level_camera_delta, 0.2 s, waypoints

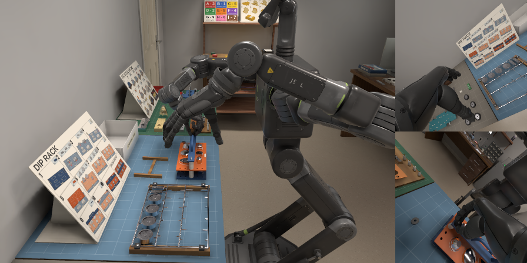R -19 580 1261, 0 100 0, 97 0 23, 10, tips 11 34 125, 26 57 125, 10 61 126, -10 42 62, -22 40 55. L -7 317 648, 0 100 0, 100 0 -4, 96, tips 15 12 123, 21 -106 124, 4 -106 125, -13 -107 122, -28 -104 102. Base. Camera 687, 0 42 91, 100 0 0

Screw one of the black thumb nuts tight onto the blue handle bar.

R500500500500500500490t508510497i495498498m496492498r500500500l500500499 L500500500 B500500500
